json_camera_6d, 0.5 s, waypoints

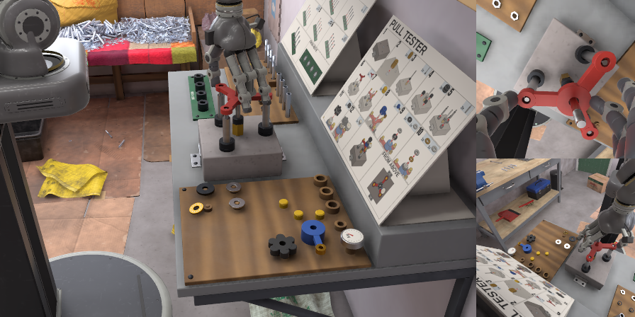R -16 -171 1241, 2 85 53, 61 41 -68, 102, tips 0 -66 176, 30 94 177, 0 60 178, -30 98 175. Camera 716, 0 -84 -55
{"arm": {"position": [-0.016, -0.171, 1.241], "rotation": [0.790, -0.335, 0.513, 0.612, 0.409, -0.676], "gripper": 0.102, "thumb": [0.000, -0.066, 0.176], "index": [0.030, 0.094, 0.177], "middle": [0.000, 0.060, 0.178], "ring": [-0.030, 0.098, 0.175]}}

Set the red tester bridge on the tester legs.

{"arm": {"position": [-0.016, -0.159, 1.248], "rotation": [0.791, -0.336, 0.511, 0.612, 0.407, -0.679], "gripper": 0.087, "thumb": [0.000, -0.048, 0.176], "index": [0.030, 0.094, 0.177], "middle": [0.000, 0.035, 0.177], "ring": [-0.030, 0.098, 0.175]}}
